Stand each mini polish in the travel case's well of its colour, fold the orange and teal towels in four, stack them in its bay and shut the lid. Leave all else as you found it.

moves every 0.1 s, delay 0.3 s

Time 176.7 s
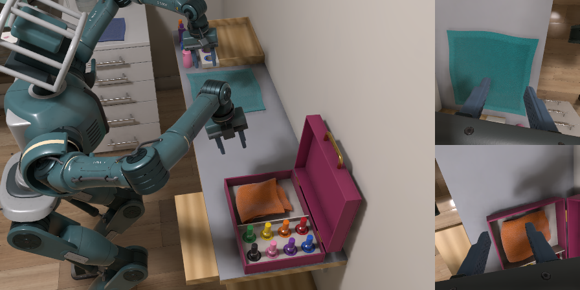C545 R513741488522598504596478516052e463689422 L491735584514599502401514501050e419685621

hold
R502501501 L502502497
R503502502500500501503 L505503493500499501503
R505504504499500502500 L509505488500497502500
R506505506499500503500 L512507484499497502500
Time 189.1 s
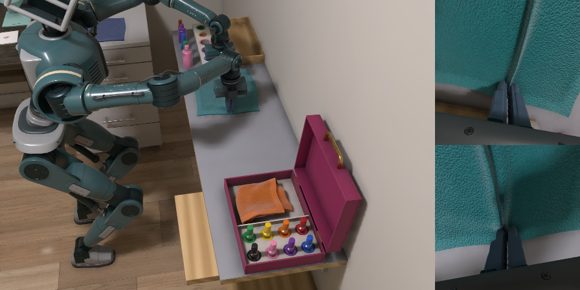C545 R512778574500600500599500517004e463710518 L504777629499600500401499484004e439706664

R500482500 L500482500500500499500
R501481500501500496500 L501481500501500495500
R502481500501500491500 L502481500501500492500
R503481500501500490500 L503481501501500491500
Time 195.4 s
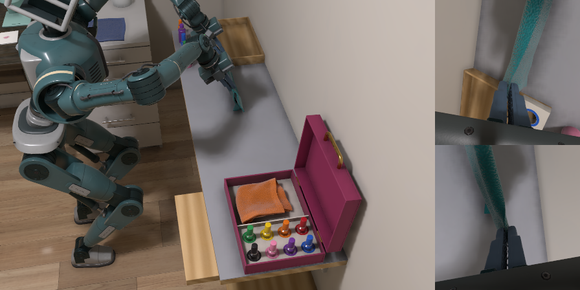C545 R514751572551585509584448514004e454692500 L505750627552585509416553486004e425684673

R486508497501500493500 L486508497502499493500
R486509497501500494500 L486508496501500493500e500504505
R487509497501500494500 L487509497501500494500e502510509
R488509497501500494500 L488510497501500494500e503510506
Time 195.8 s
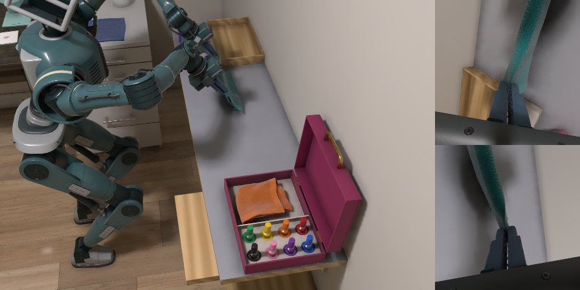C545 R508754570561579510578438513004e452692495 L499753626561579510422562487004e422681674

R487511496501500494500 L488510497501500494500
R487511496501500495500 L487510497501500495500
R488511497501500495500 L487511497501500495500
R488511497501500495500 L488512498501500495500
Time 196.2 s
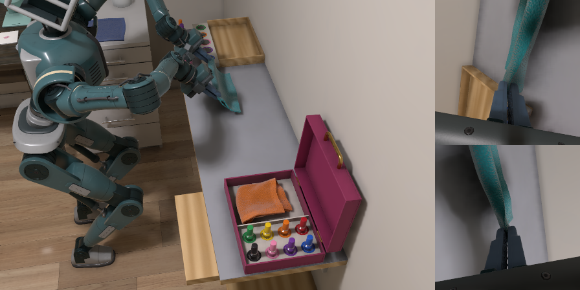C545 R501758569568572512571431512004e452694492 L493757624569571512430570488004e423684677

R488511497501500495500 L488511497501500495500
R488511497500501495500 L488511497501500495500
R489511498500501494500e505505504 L488511497501500495500
R488512498501500496500 L488512498501500496500
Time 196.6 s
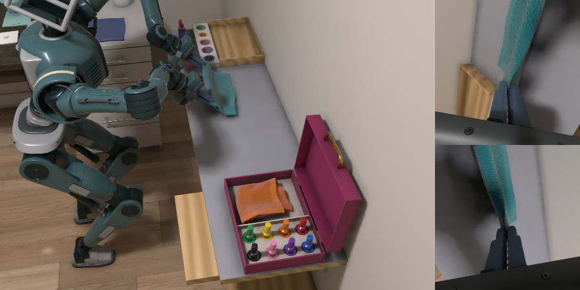C545 R496763567574566513565425511004e452697491 L487762623574566512435575489004e424686677

R488512498501500497500 L488512498501500497500
R488513497500500498500 L488513498501500497500
R489513498500500498500 L489512498e508507493
R490511498500500498500 L490511498500500498500e507506493
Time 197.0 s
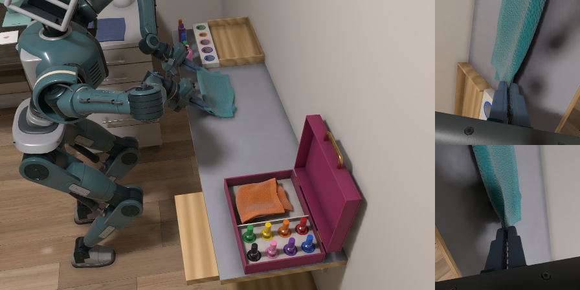C545 R490768566578561513560421510004e454701492 L482767622578561513440579490004e427690675

R491509498500500498500 L491509499500500498500
R493507499500500498500 L493507499
R496504500 L496504500501500499500
R498502499 L498502500
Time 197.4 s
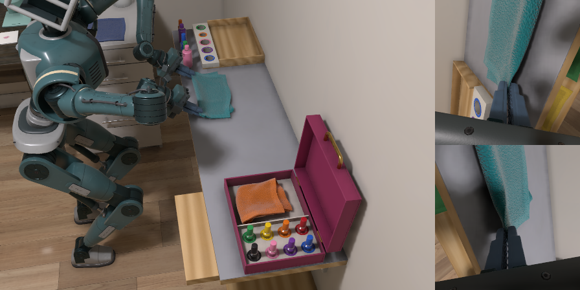C545 R486773565580559513558419510004e456705493 L477772621580558513443581490004e431693673

hold
hold
R501500500
R501500500500500500514 L501500500500500500514
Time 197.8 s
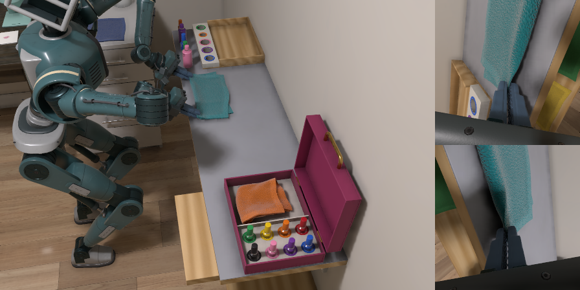C545 R484775565580558513557418510004e457707494 L475774621581557514443582491004e432695672

R501499500 L501499500
R502497500500500500517 L502497500500500500516
R502496501 L502496501
R501497500 L502497501
R499496500 L499497500
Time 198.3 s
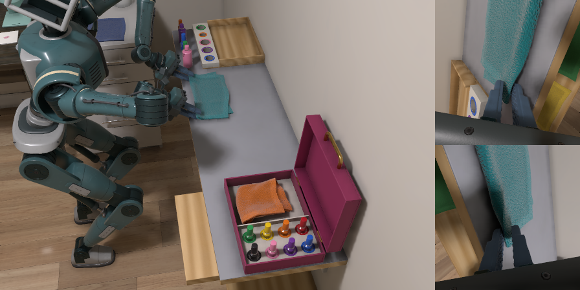C545 R484775565580558513557419510014e457707494 L476774621581557514443582491014e432695672

R495496499 L495496499
R491495499 L490495498
R488494498500500502500 L488493497499499502500
R487491498500500504500 L488491497499499505500
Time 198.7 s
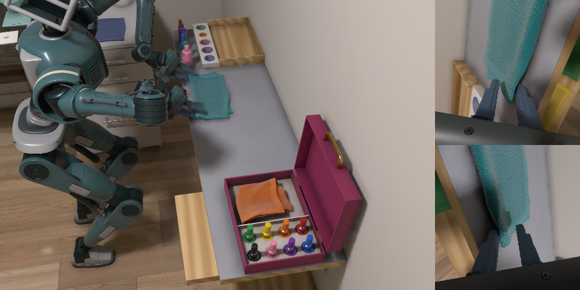C545 R485773565580558513557419510026e456706493 L476772621581558514443582491026e431694672

R488489498499500506500 L489489498499500506500
R492487499498500509500e492483494 L491487499499500508500
R495486499498500511500e489480492 L495486500498500510500
R499486499498500510500 L499486500498500511500
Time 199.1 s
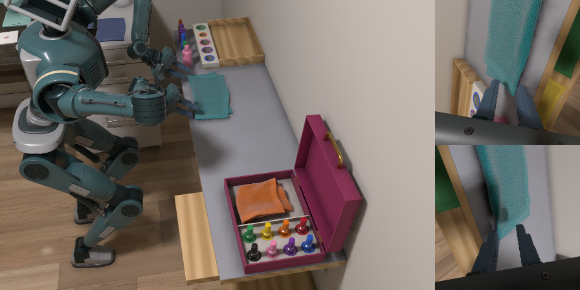C545 R481771564579560513559420510026e455704492 L472770620579559514442580490026e430691673

R501488500498500509500 L501488500498500509500e487487506
L501493499499500505500
R500498501 L501498500
hold
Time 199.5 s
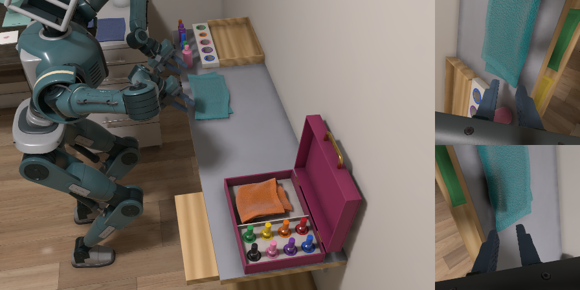C545 R477765564570570512569429512026e451696489 L469764620571570512431572488026e423685677

hold
R502500500500500502500 L502500500501502502500
R504500500500500503503 L504500500502505503503
R506500500499500504500 L508499500503509505500
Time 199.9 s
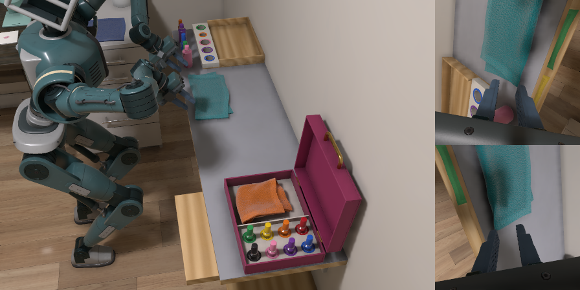C545 R478763564566575511573433513026e450695489 L469762620566574511427567488026e422683677

R507500500499500506504 L510499500504511507500
R509500500499500508500 L512498500505513508500
R509500499499500508506 L512498500506514509503
R509500499498500508500 L512498500506514509500
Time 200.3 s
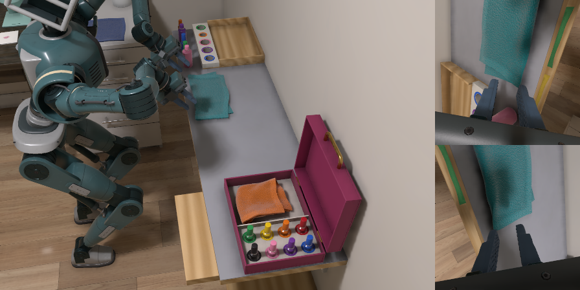C545 R479763564563577510576436513026e450695488 L471761620563577509423564495029e421683679

R509500500499500508500 L512498500505515509500
R509501500499500508500 L512498500505515509500
R509501500498500508503 L512499500506515509504
R509500500498500508500 L512499500506514509500
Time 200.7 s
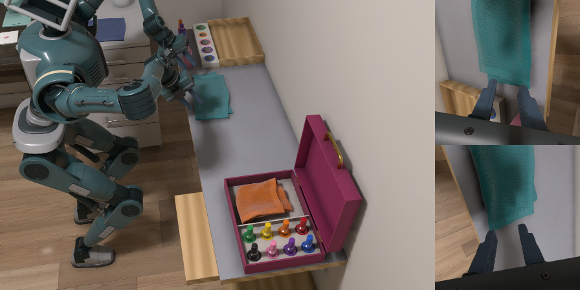C545 R482763564554584509582445514032e449694487 L476761620555583505417554513032e419682680

R509499500499500508500e501498505 L512498501506514509500e506502493
R509500500499500508500 L511498501506515509500e507503493
R509500500499500508504 L511498501506515509503e509505493
R508501500499500508500 L512499502506514509500
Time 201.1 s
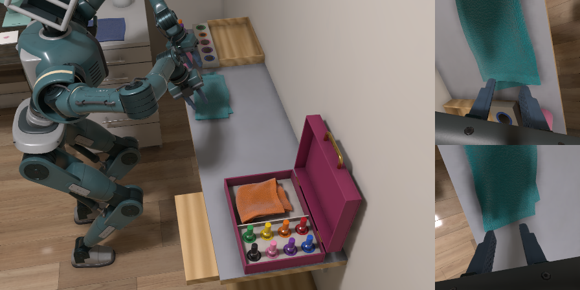C545 R487763564542590507589457515035e450695489 L482760620542591501416539538036e421684679

R508501500498500508500 L512499502506514509500
R509502500498500508500 L511500501505515508500
R511503500499500508503 L512501501504515508500
R512504500499500507500 L514503500503516507500
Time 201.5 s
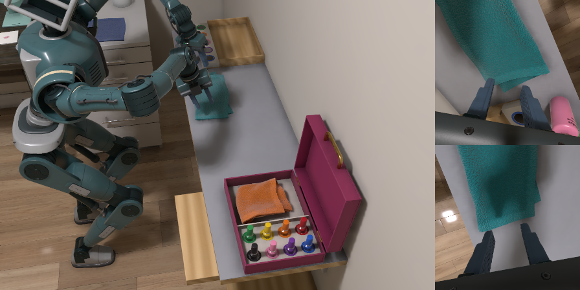C545 R491763564530595505594469516039e452695491 L487759620529596501423523559039e425686675

R512505500499500507500 L516505499502516506503
R512506500499500508500 L516507499501516506500
R511506500499500508503 L516508499501517506504
R510506500498500508500 L516508499501517506500
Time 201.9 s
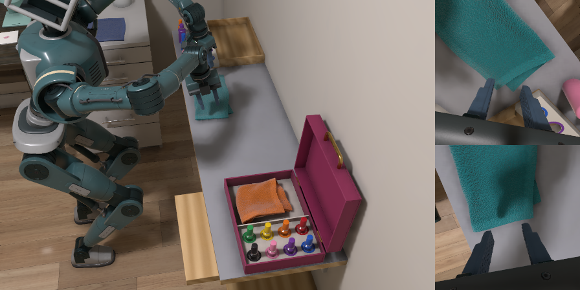C545 R495764564520598503597480516042e454697495 L491759620519598502434511574039e430690671

R509507500498500507500 L516507499501517505500
R508509500499500506500 L514508499501517505500
R507511500500500504500 L511509499500516506500
R504513500500500502500 L510515500500512504500
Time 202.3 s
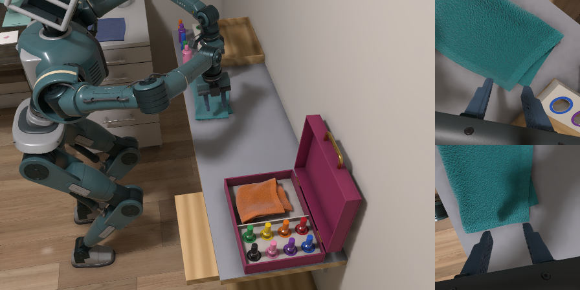C545 R500767564506600501598494517045e457700500 L499763620508600500457504590043e436697665

R503514500 L509521500501508502500
R502512500 L505520500501505501500
R500508500 L502515500500503500500
L500508501
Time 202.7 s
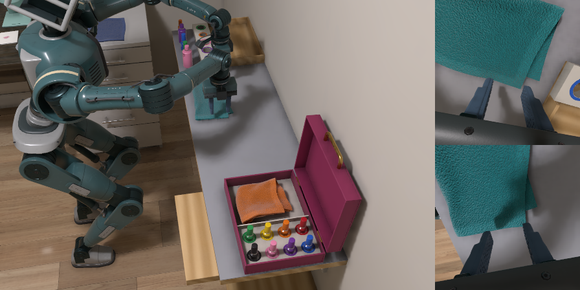C545 R503772564499600500599501517045e460704504 L505767620501600499478501598043e440704659

hold
L500500500
hold
R500501499
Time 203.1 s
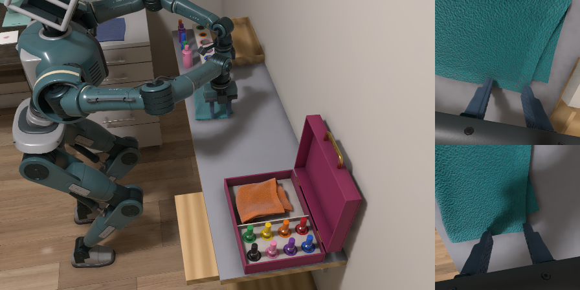C545 R503775564500600500599500517045e460706504 L506774620500600500483500599043e442709657

R500504498 L500503499
R499506498 L500506498
R499507498 L500507498
R500506499 L500506499
R500504500 L500505500
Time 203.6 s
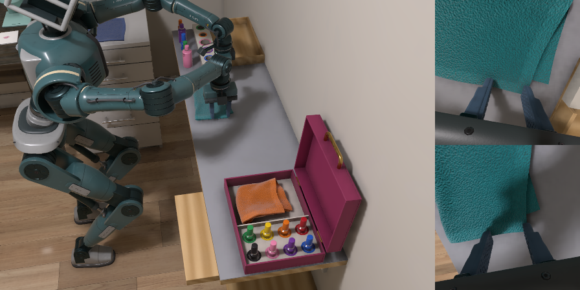C545 R503776563500600500599500517045e460706504 L506775619500600500483500599043e442709657

R500503500
hold
L501503500
hold
L500503500
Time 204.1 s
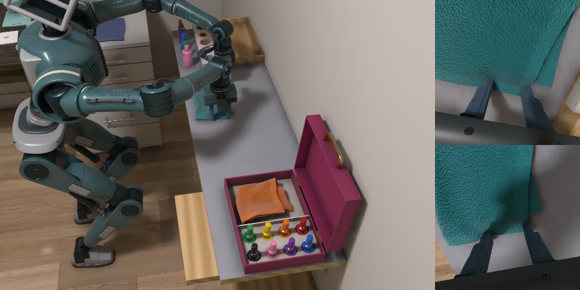C545 R503778563500600500599500517045e460707504 L506777619500600500483500599042e442710657

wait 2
R498503499500500500490 L501503499500500500490
R496503499500500500490 L501503498500500500490
R496502499499500500490 L501503496501500500490
R497502499499500500490 L501503497501500500490
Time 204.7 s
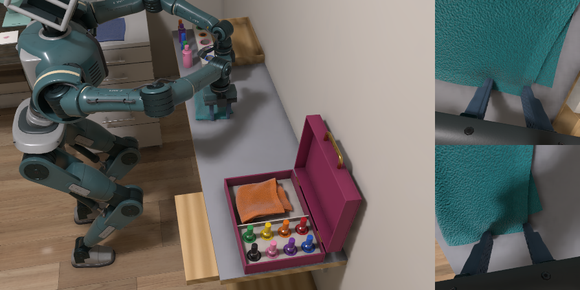C545 R503778563500600500599500517045e460707504 L506777619500600500483500599042e442710657

R496503499500500500490 L501503496
R496502499500500500490 L500503497500500500490
R496502499 L500503496500500500490
R497502499500500500491 L501503497501500501492
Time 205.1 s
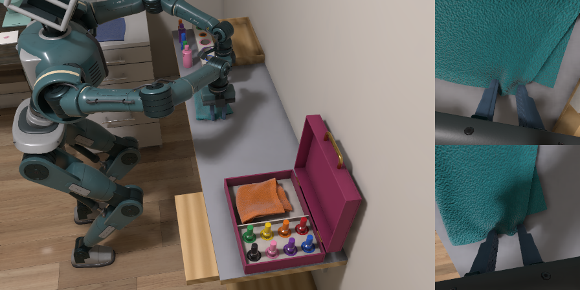C545 R501778563499600500599501517026e460707503 L507777617500600500483500599024e443710655

R496502499 L501503497
R495503499499500500497 L500503498500500500497
L500503498
R497503498 L500503498
